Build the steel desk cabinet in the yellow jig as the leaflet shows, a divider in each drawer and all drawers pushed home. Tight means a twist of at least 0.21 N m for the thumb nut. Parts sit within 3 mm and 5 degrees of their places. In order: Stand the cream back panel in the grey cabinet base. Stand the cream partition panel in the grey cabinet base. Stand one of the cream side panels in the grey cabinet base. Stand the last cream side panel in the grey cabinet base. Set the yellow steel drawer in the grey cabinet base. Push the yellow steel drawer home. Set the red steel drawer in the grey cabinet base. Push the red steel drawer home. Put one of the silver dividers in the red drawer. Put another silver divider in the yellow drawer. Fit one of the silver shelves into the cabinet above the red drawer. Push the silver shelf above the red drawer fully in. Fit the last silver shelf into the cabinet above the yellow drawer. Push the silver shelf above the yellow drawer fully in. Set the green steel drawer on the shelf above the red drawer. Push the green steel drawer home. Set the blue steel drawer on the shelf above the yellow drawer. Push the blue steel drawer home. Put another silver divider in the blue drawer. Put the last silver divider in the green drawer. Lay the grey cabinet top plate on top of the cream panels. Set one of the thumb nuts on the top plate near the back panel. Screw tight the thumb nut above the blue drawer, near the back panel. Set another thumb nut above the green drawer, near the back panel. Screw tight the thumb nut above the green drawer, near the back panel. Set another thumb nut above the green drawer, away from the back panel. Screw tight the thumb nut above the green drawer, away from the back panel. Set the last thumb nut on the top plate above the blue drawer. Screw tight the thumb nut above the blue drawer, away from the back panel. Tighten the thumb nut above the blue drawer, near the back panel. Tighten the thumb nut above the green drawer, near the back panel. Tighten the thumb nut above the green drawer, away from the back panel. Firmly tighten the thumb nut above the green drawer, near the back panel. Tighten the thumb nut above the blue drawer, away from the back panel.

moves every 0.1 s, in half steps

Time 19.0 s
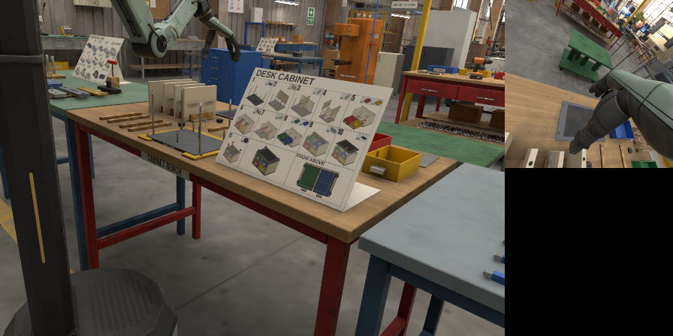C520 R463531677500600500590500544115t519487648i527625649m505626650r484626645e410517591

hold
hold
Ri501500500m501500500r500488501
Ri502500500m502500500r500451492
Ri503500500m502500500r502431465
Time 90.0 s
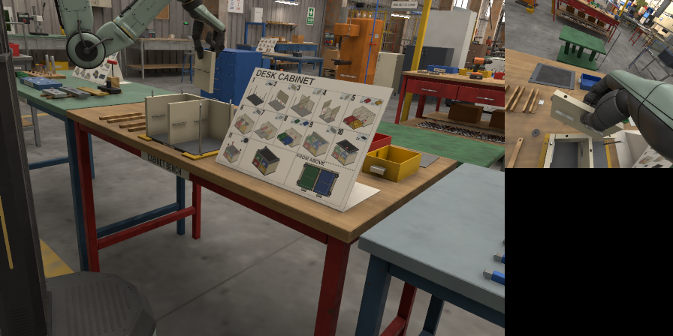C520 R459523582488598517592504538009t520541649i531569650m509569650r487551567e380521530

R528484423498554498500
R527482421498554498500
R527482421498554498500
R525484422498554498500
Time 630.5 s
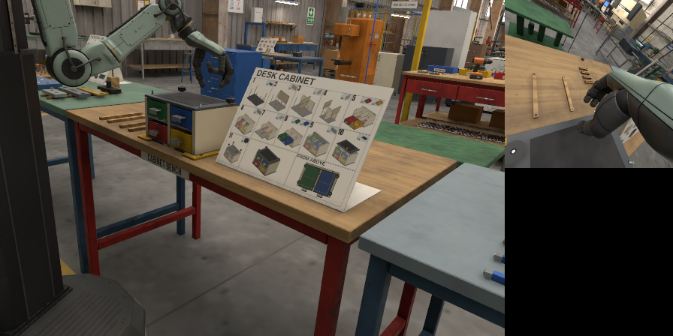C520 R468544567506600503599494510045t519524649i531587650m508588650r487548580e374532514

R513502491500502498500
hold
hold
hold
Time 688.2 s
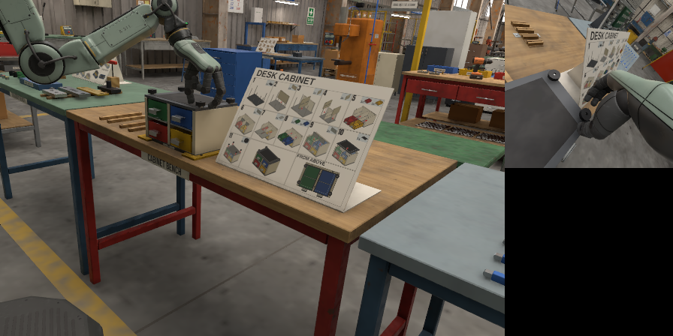C520 R465551521494600502592506462052t519521649i531591650m508591650r487548580e366528496

hold
hold
hold
hold
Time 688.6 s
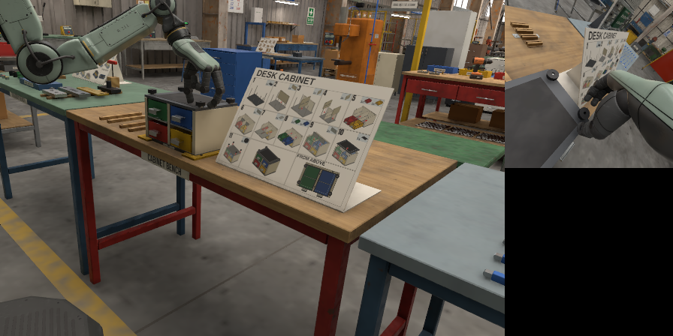C520 R464550520495600502592505462052t519521649i531592650m508591650r487548580e366528496

R502502502
R500500500
hold
hold
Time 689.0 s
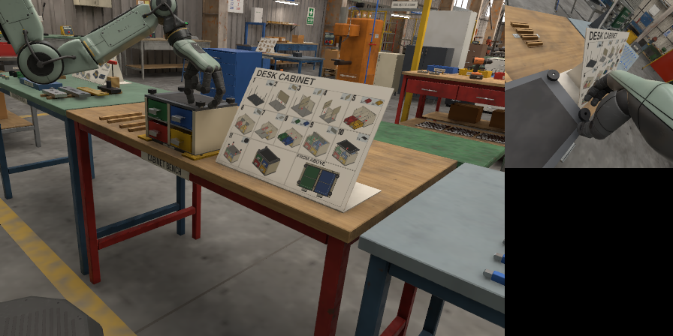C520 R464550520495600502592505462052t519521649i531592650m508591650r487548580e366528496

hold
R493500546
R480500577
R469500529
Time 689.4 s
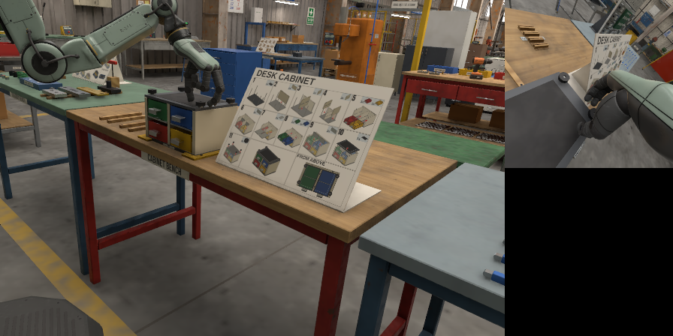C520 R462550529495600502592505462052t519521649i531592650m508591650r487548580e367528499

R462500461
R462500420
R471502414
R514502467i498494500m499495499
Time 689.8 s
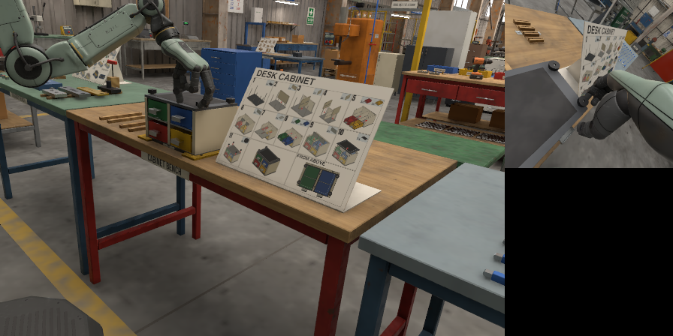C520 R456550517495600502592505462054t519521649i531595650m508592650r487548580e358530493

R557500532i499496500m500499500
R544502579i500499500
R505502589m500501500
R472498526
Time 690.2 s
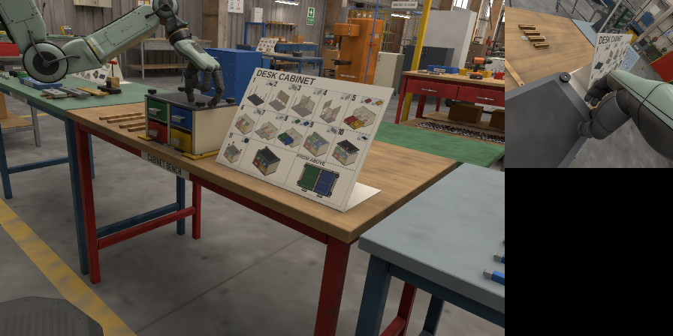C520 R463551530495600502592506462052t519521649i531591650m508591650r487548580e367527499

R456496454
R459498416
R472502418m499491499
R517504470
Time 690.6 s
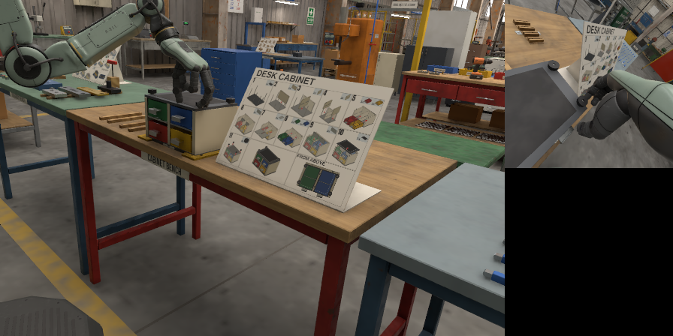C520 R456550517495600502592505462054t519521649i531595650m508592650r487548580e358530493

R559500531i499496500m500499500
R544500577i500499500
R503502587m500501500
R470498526
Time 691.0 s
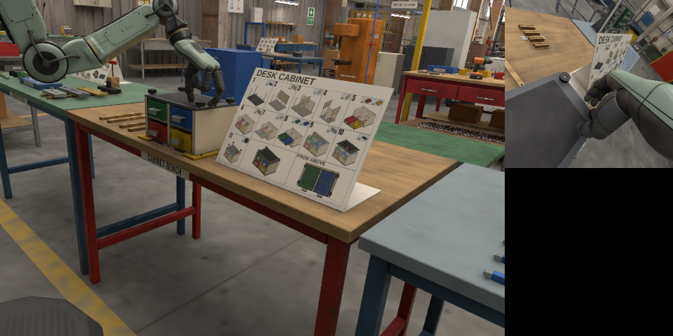C520 R463551530495600502592506462052t519521649i531591650m508591650r487548580e367527499

R457496455
R460498418
R474502418m498491499
R516504466m499495499
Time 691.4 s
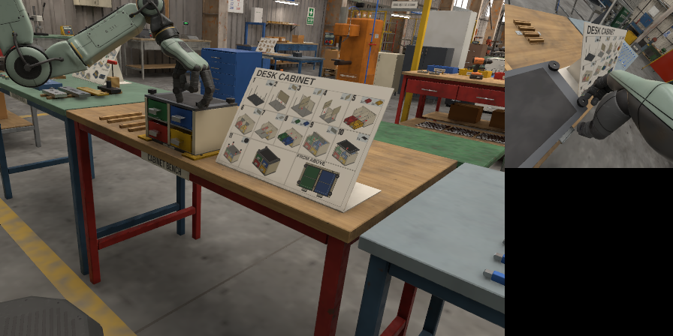C520 R456550517495600502592505462054t519521649i532595650m508593650r487548580e359530493

R557500530i499495500m500499500
R544500577i500499500
R503502587
R470500526i500501500
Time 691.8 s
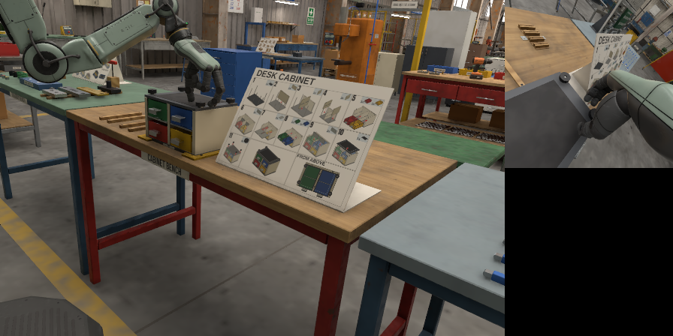C520 R463551530495600502592506462052t519521649i531591650m508591650r487548580e367527499

R457496455
R460498418
R473502416m498491498
R516504466i497493499m499494499
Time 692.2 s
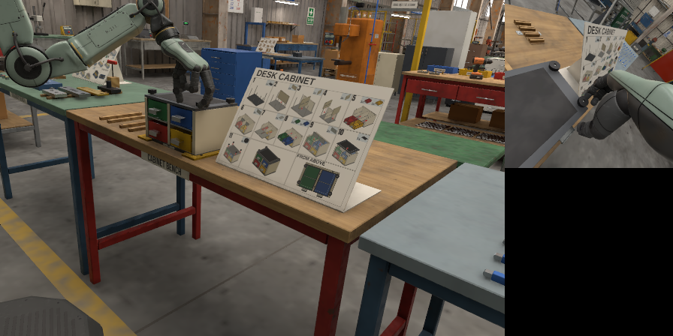C520 R456550517495600502592505462054t519521649i532595650m508592650r487548580e358530493

R557500530m500499500
R543500575m500501500
R503500587
R471498528
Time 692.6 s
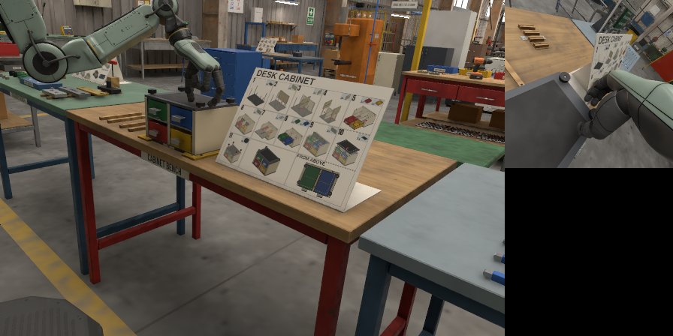C520 R463551530495600502592506462052t519521649i531591650m508592650r487548580e367527499

R459496455
R459498416
R471502414m497492499
R515504460m499493499
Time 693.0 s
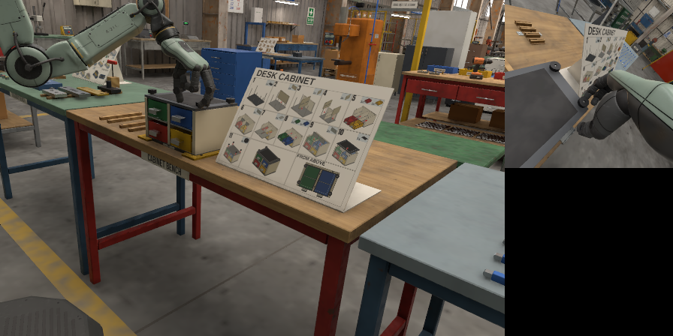C520 R456550518495600502593505463055t519521649i532596650m508593650r487548580e359530493

R556500528i498495500m500498500
R544500577i500499500m501500500
R503502587m500501500
R471500528
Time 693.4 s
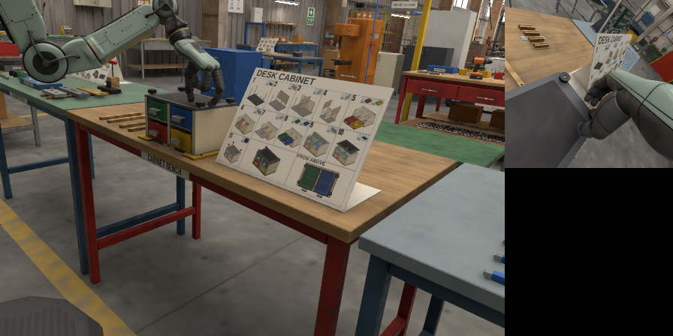C520 R463550527495600502592506462051t519521649i531591650m508591650r487548580e367527499

R457496455i500501500
R459498416
R473502412
R515504464i497493500m499494499
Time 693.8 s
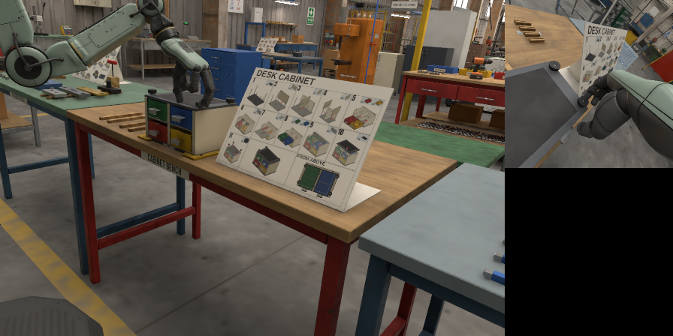C520 R456550517495600502593505462054t519521649i532596650m508592650r487548580e358530493

R557500530m500499500
R544500577i500499500
R503502587
R470500526
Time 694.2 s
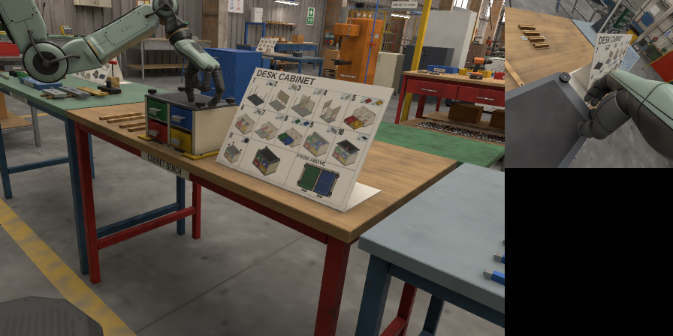C520 R463551530495600502592506462052t519521649i531591650m508591650r487548580e367527499

R457496455
R460496418
R470502410
R502504447m499494499
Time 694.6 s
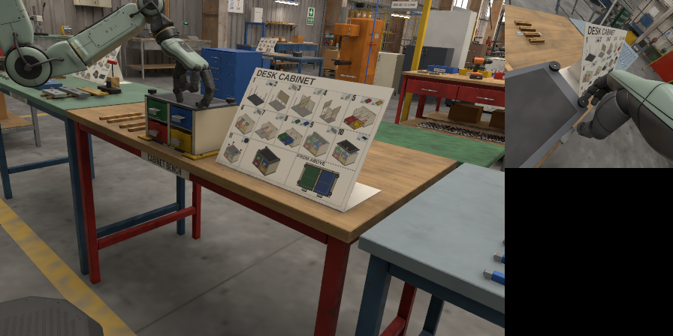C520 R456550517495600502593505462054t519521649i532595650m508592650r487548580e358530493

R535500499i498495500m500499500
R541500531i500499500
R530502541
R515500524
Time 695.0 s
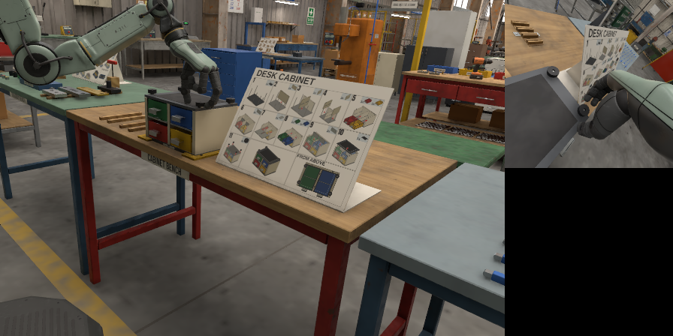C520 R463550521495600502592506462052t519521649i531591650m508591650r487548580e365529496

hold
R498496498
hold
hold
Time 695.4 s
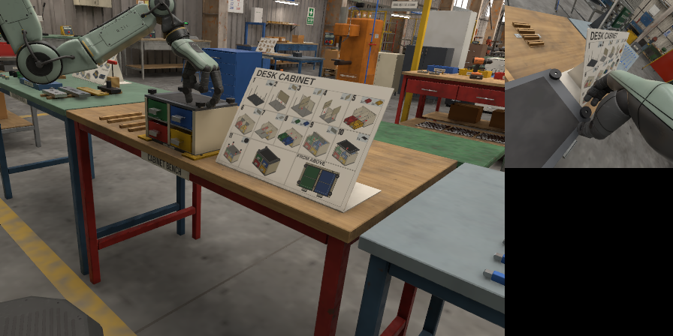C520 R463550522495600502592505462052t519521649i531591650m508591650r487548580e366528496

hold
hold
hold
hold
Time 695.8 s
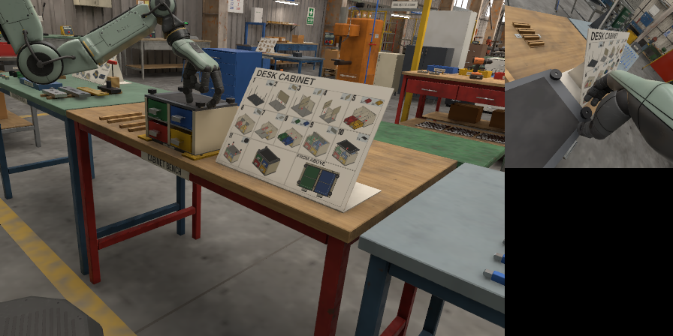C520 R463550522495600502592505462052t519521649i531591650m508591650r487548580e366528496

hold
hold
R498506500496500489500t500503500i500496500m500497500
R494510499492500479500t500505500i500495500m500495500
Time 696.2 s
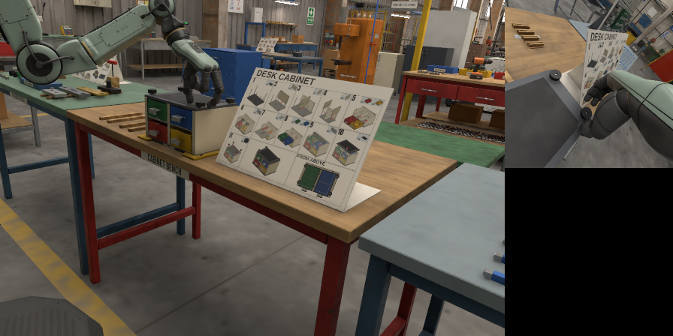C520 R463551522498600501592502462050t519521649i531590650m508591650r487548580e364529496

Ri500495500m500495500
R496506499497500496500t500504500i500495500m500495500
R502506500t500504500i500495500m500495500
Ri500495500m500495500
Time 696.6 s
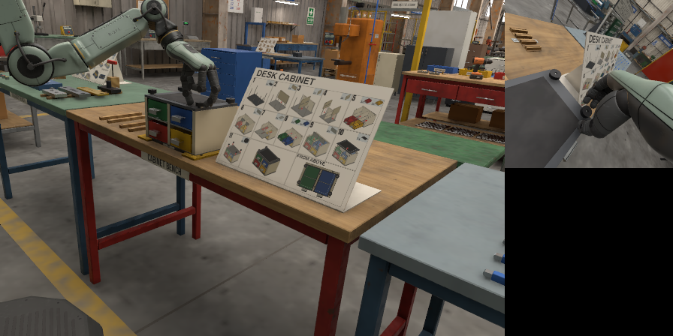C520 R462551522504600498592495462040t520525649i531583650m508584650r487548580e360530495

Rt500505500i500495500m500495500
Rt500506500i500495500m500495500
R500506500500500498500t500506500i500495500m500495500
Rt500506500i500495500m500495500
